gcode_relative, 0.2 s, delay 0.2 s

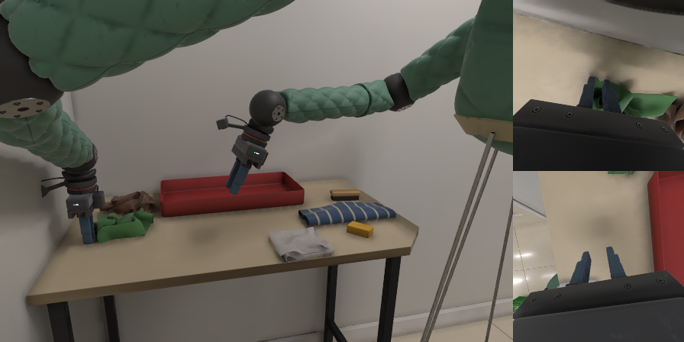R 625 197 134, 20 37 -91, 92 -39 4, 30. L 834 490 14, 0 0 -100, 88 -47 0, 16. Base. Camera -55 697 417, 73 -62 -28, -65 -76 0

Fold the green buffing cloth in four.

T2 G91 G1 X-0.3 Y-0.2 Z0.0 A-0.1 B0.1 C0.0 S12.6
